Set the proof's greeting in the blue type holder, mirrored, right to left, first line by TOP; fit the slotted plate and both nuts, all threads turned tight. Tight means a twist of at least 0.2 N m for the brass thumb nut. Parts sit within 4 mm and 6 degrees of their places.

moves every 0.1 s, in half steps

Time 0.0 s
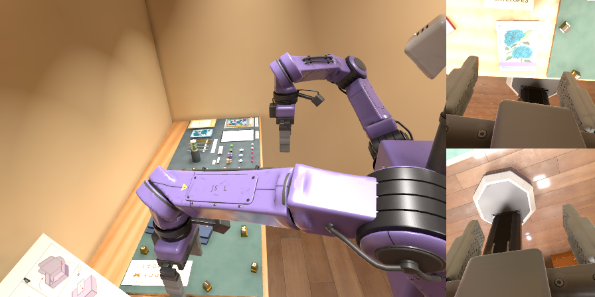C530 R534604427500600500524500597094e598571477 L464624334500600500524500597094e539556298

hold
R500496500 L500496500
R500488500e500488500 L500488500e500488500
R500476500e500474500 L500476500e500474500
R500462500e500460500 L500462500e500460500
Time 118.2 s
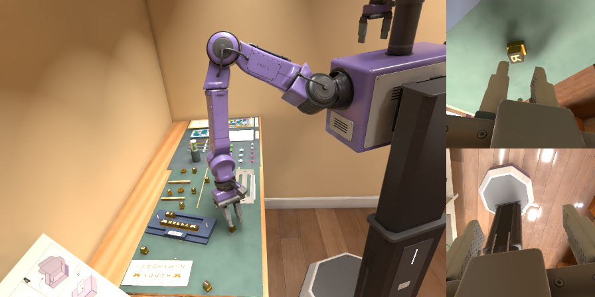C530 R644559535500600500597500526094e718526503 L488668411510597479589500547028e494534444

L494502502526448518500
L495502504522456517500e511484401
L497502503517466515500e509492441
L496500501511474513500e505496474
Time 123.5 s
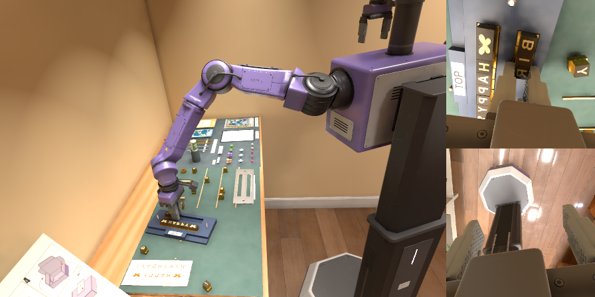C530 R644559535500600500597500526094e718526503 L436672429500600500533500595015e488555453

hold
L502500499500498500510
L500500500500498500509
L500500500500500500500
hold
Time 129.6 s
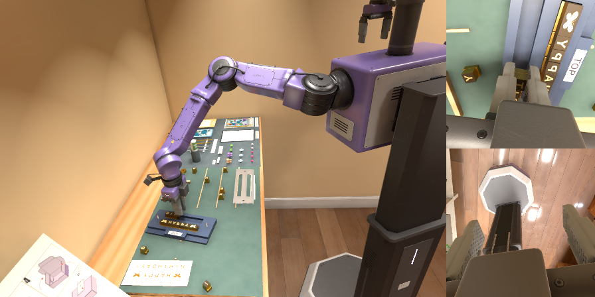C530 R644559535500600500597500526094e718526503 L440666428500600500468500405015e493557465

L499522498
L500518500
L500514500
L500516500
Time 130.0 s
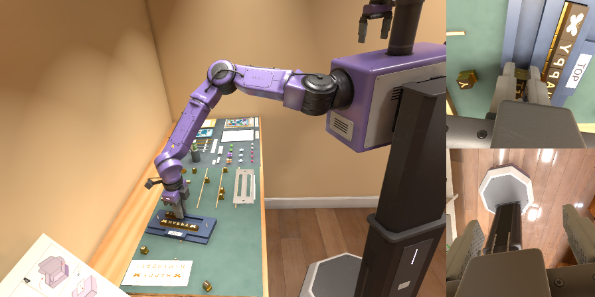C530 R644559535500600500597500526094e718526503 L440669428500600500468500405015e492559464

L498516501
L498512501
hold
hold
hold
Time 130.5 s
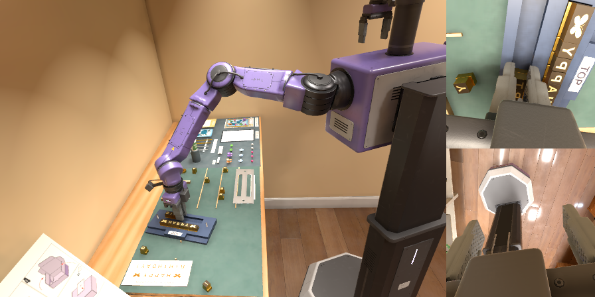C530 R644559535500600500597500526094e718526503 L440671428500600500468500405015e491560464

L500500500500500500510
L500500500500500500509
hold
hold
L500494500
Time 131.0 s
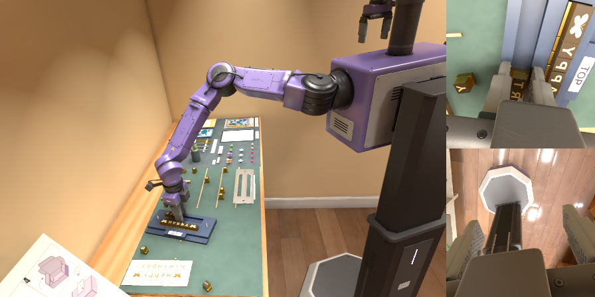C530 R644559535500600500597500526094e718526503 L440672428500600500468500405024e491560464

L500474500e506488510
L501456502500502500500e509476513
L498462507500512500500e509480512
L494482517500528500504e507488508
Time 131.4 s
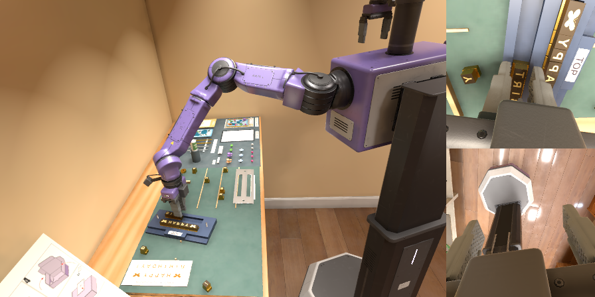C530 R644559535500600500597500526094e718525503 L440666428500600500465500406024e493557466

L486496535500560500500e506500510
L478500554502590499500e508504514
L474500566502608499500
L473500568500614500500
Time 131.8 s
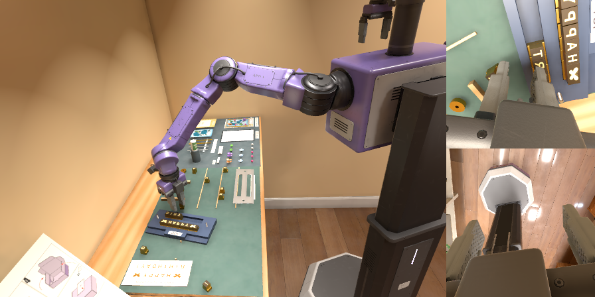C530 R644559535500600500597500526094e718526503 L437665435500600500431500428028e494558468

L473500568500616500500
L472498566501616502500e504510511
L473500568501616502500e505512513
L473500568500616500500e503512507
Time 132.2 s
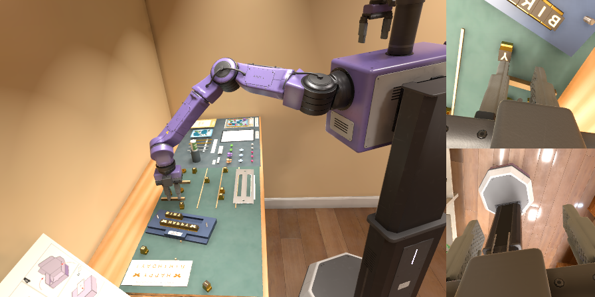C530 R644559535500600500597500526094e718526503 L431665450500600500400500505028e495559470

L473500568500616500500e499514503
L473500568502616499500e500516500
L473504568502614499500e495526498
L474510561500608500500e496528495
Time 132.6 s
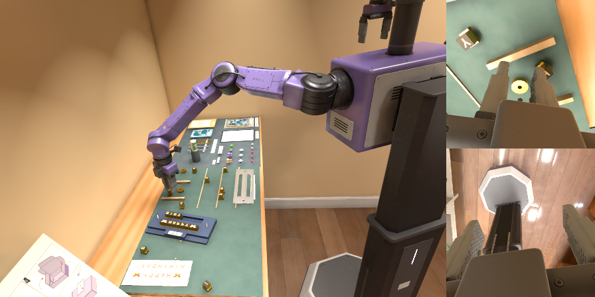C530 R644559535500600500597500526094e718526503 L427665461500600500424500565028e494563470

L480514548501584502500e495530498
L488514530501554502500e497520497
L495508515500526500500e497514497
hold
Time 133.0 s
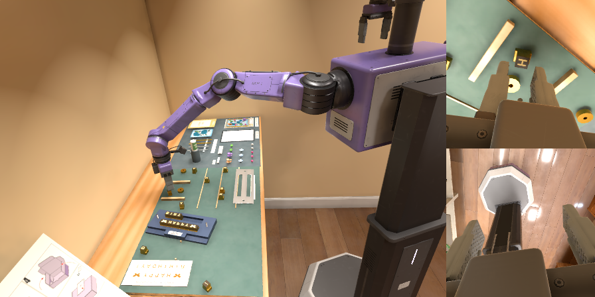C530 R644559535500600500597500526094e719525503 L423668470500600500466500594028e494567469

hold
hold
hold
L500510500
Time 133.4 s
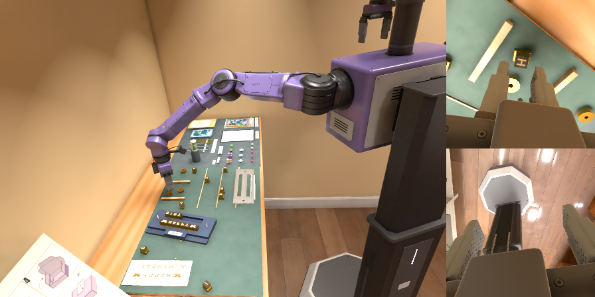C530 R644559535500600500597500526094e718526503 L423668470500600499467501594028e494567469

L500520500
L502528499
L502526499
L500520500
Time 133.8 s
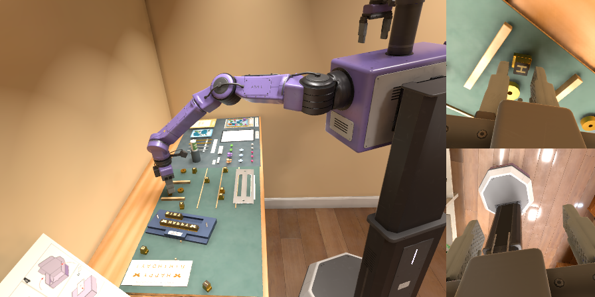C530 R644559535500600500597500526094e718526503 L423672470500600499467501594028e493571469

L499512498502502499472
L500506500
hold
hold
L500496500
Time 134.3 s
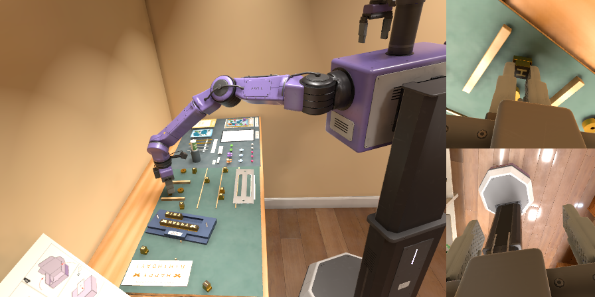C530 R644559535500600500597500526094e718526503 L423674470500600500468500595015e493572468

L500476500
L501452497
L508436486500506500500
L518438468498514501500
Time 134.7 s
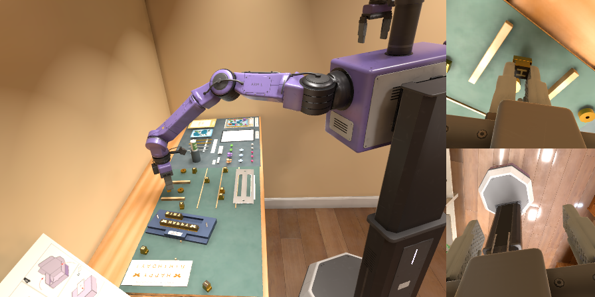C530 R643559535500600500597500526094e718526503 L423667469500600500469500595015e493565469

L535460431498530501500e511430500
L549482400500544500500e504438488
L560498376500552500500
L564502370500556500500
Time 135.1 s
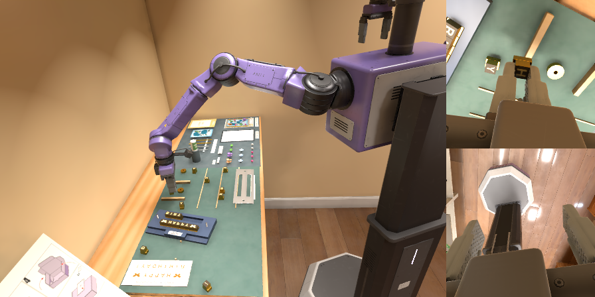C530 R644559536500600500597500526094e718525503 L431661453499600500493499600015e494553467

L566506370499556498500
L562508378499556498500
L547510405499542498500
L530512439498528501500e491496471
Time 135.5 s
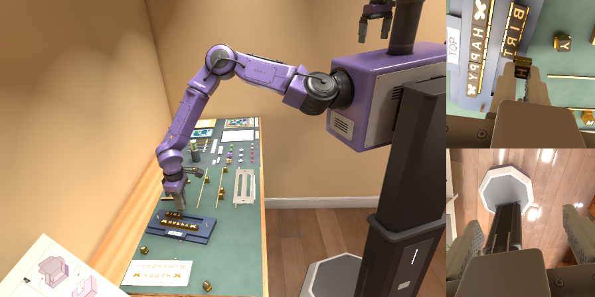C530 R644559535500600500597500526094e718526503 L443663430500600501526499596015e492545455

L513508472498514501500
hold
hold
hold
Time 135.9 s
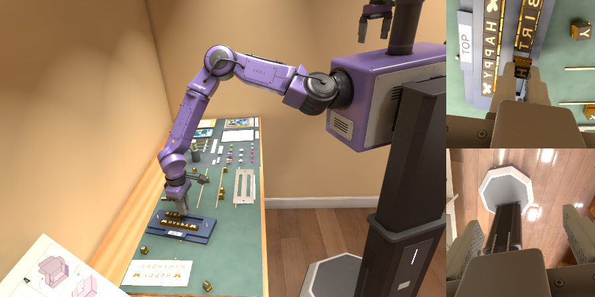C530 R644559536500600500597500526094e718526503 L444664427500600500532500595015e491545454

hold
L502508499
L502518499
L502522499
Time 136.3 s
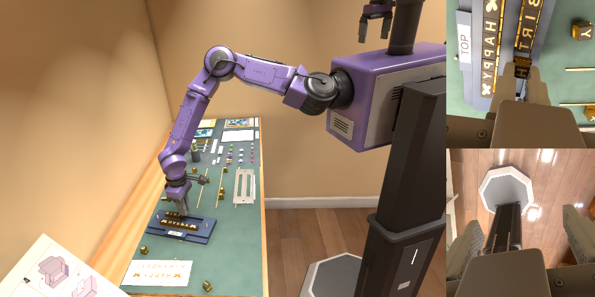C530 R644559535500600500597500526094e718526503 L444665427500600500532500595015e491546454

L500522500
L500518500
L500516500
L499514498
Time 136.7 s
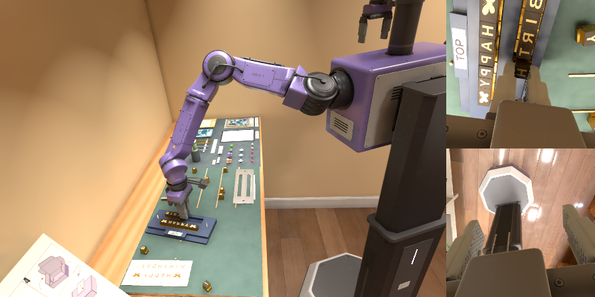C530 R644559535500600500597500526094e718526503 L444669426500600500532500595015e490549453

L498516501
hold
L498504501
L500500500
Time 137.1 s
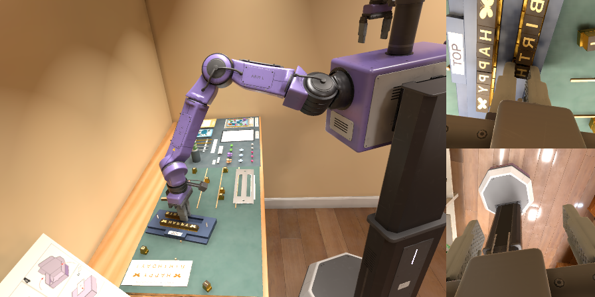C530 R644559535500600500597500526094e718526503 L444671427500600500532500595015e489550452

hold
hold
L500500500500500500510
L500500500500500500509
hold
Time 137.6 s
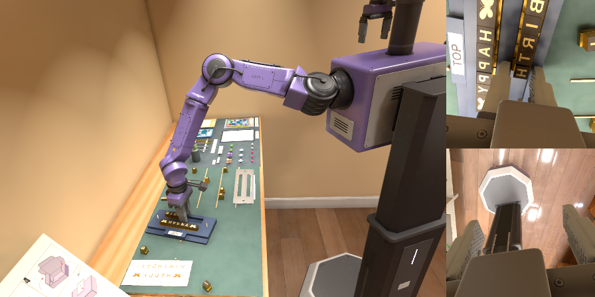C530 R644559535500600500597500526094e718526503 L444672427500600500532500595024e489550452

hold
L500486500
L500464500
L500442500
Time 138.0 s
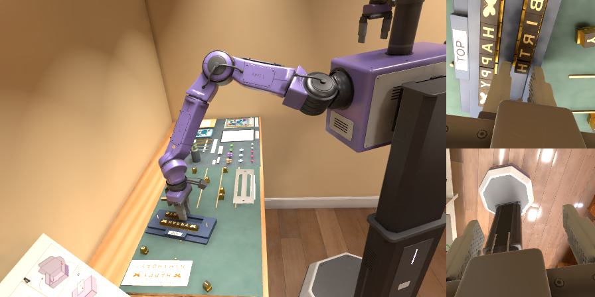C530 R644559535500600500597500526094e718526503 L444668427500600500532500595024e490549453

L501434502
L502446499
L502470499
hold
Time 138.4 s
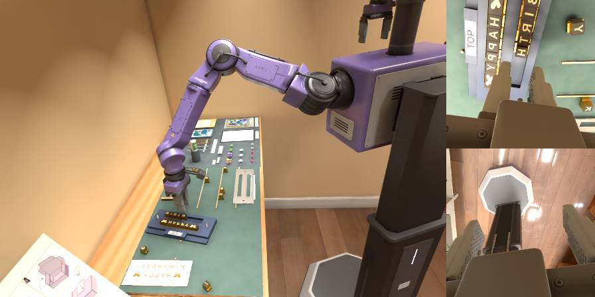C530 R644559535500600500597500526094e718526503 L444659427500600500532500595024e493542455

hold
hold
hold
B502500504
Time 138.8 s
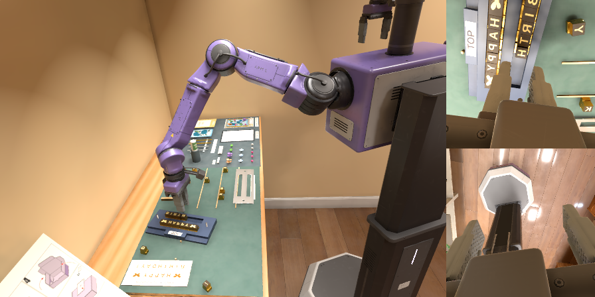C530 R644559535500600500597500526094e718526503 L444659427500600500532500595024e493542455

B507500517
B515500535
L497502499 B521501551
R491502505 B526501562
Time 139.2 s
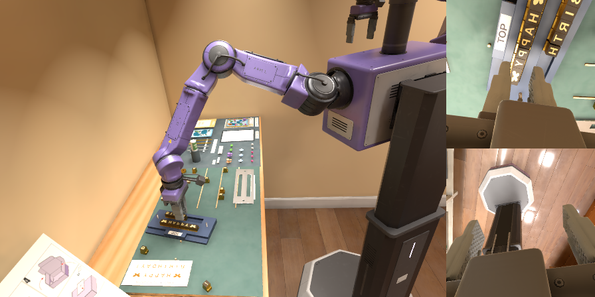C530 R630559544500600500593500536094e710526517 L444659413500600500521500598024e490542448

B528502566
R496500500 L497500499 B527502564
B523501555
R503498497 B518501541
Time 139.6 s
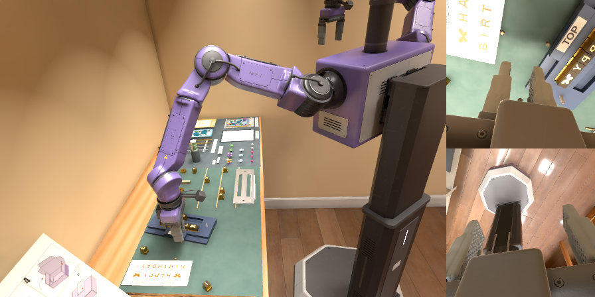C530 R605559554501600500585499552094e689525543 L446659392500600500504500600024e485542434

L503498501 B511500525
hold
R508498499 L501498504
hold
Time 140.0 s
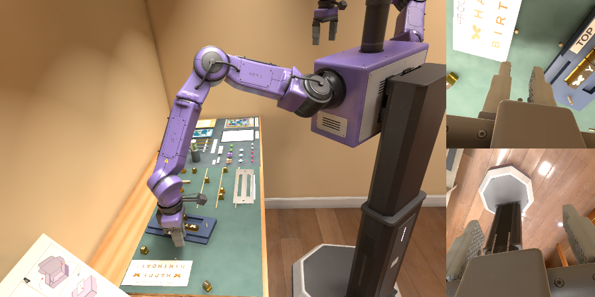C530 R602559555500600500584500555094e683525548 L447659389500600500501500600024e485542431

hold
hold
R496502501
hold
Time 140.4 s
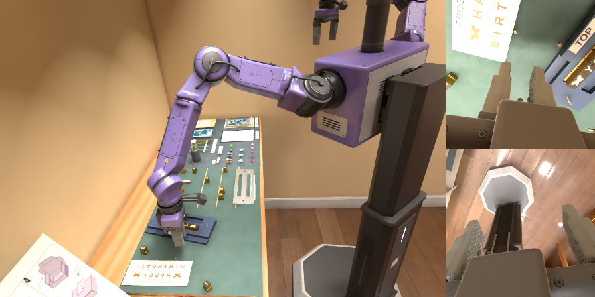C530 R602559555500600500584500555094e683526548 L446659389500600500501500600024e485542431

hold
hold
L491500504500488500504
L473500508500474500500
